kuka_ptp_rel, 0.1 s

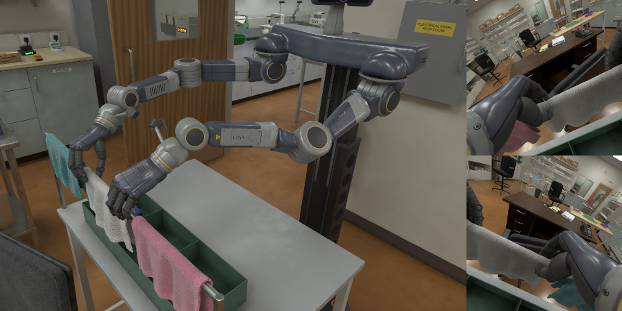R joints 25 88 -91 36 94 -36 13, 793 -205 304, 20 26 -94, 98 0 21, 20, tips 15 25 125, 21 60 126, 4 59 127, -13 57 123, -28 56 109. L joints -8 79 -45 26 33 -46 32, 791 -22 305, 21 -26 -94, -98 0 -21, 19, tips 15 -27 125, 21 -61 126, 3 -61 126, -13 -59 123, -28 -57 109. Torso joints 677. Base. Camera 1069 623 794, -62 -63 -46, -73 68 4

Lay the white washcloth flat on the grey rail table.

R: GRIP(3.4)
R: SET_thumb({thumb_x 1.0, thumb_y 6.3, thumb_z -2.5})
R: SET_index({index_x -0.5, index_y -3.7, index_z -1.6})
R: SET_middle({middle_x -0.2, middle_y -2.3, middle_z -1.2})
L: GRIP(2.4)
L: SET_thumb({thumb_x 0.5, thumb_y -4.4, thumb_z -1.7})
L: SET_index({index_x -0.3, index_y 2.3, index_z -0.9})
L: SET_middle({middle_x 0.0, middle_y 1.1, middle_z -0.6})
